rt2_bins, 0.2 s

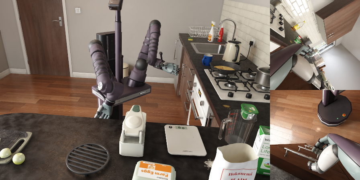R 482 -546 86, 9 -78 -62, -54 49 -68, 35, tips 15 17 139, 21 66 140, 4 67 141, -12 68 136, -27 70 121. L 529 -3 332, 47 -86 17, -87 -49 -4, 114, tips 15 24 137, 21 -109 141, 4 -109 141, -13 -110 136, -28 -111 118. Camera 1437 -1047 816, -69 58 -43, 64 77 3

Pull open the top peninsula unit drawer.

0 128 127 127 130 128 127 177 128 128 128 128 128 128 128 128 128 128 128 128 128 128 128 128 128 128 128 128 128 0 128 128 128 128 128 128 128 128 128 128 128 128 128 128 128
